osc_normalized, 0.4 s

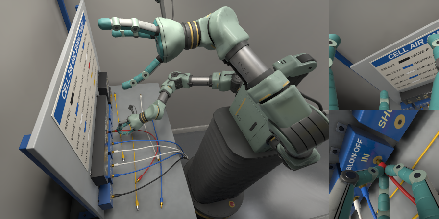R 714 -180 929, 84 -2 -53, -53 1 -85, 4, tips 0 -9 145, 10 5 146, -9 5 146. L 655 40 1536, 98 0 -17, 0 -100 0, 142, tips 0 82 147, 71 -41 147, -71 -41 147. Base. Camera 639 403 1732, -19 -65 -74, -98 20 8

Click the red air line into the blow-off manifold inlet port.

[-0.013, 0.001, -0.012, 0.000, -0.230, 0.014, 0.73, 0.000, -0.018, 0.000, 0.020, 0.007, 0.006, -0.013, 0.012, 0.000, -0.002, 0.000, 0.001, 0.000, 0.000, 0.000, -1.00, 0.000, 0.000, 0.000, 0.000, 0.000, 0.000, 0.000, 0.000, 0.000, 0.000, 0.000, 0.000]
